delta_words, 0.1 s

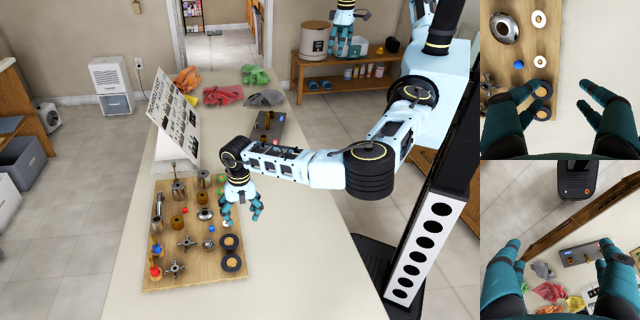R 362 398 1212, 0 100 0, -50 0 -87, 112, tips 19 -66 131, 19 66 131, -19 66 131, -19 -66 131. L -21 675 629, 1 100 1, 98 -1 18, 55, tips 19 36 131, 19 -35 131, -19 -35 131, -19 35 131. Base. Camera 767, -2 61 80, 100 4 0

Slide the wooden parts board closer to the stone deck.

R tipaway 0 L left 34 down 8 near 36 ccw 2 tipleft 1 open 1t500500500i500500500m500500500r500500500 B500500500
